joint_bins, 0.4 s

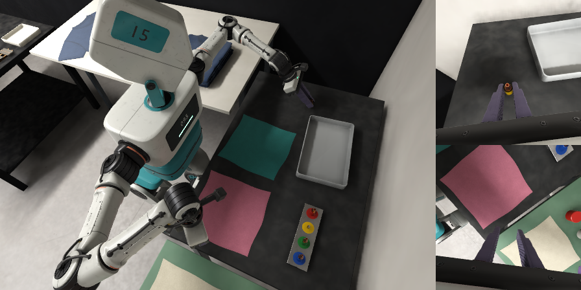R joints 118 66 -86 116 115 -111 11, 349 -299 167, 0 0 -100, 70 -71 0, 40. L joints 77 91 -82 118 63 -53 41, 505 453 22, 64 6 -76, 9 -100 0, 19. Torso joints 239. Base. Camera 546 -437 945, -30 47 -83, 90 43 -8

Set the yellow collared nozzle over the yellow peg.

128 128 128 128 128 128 128 80 133 129 135 129 137 118 122 25 128 128 128 128
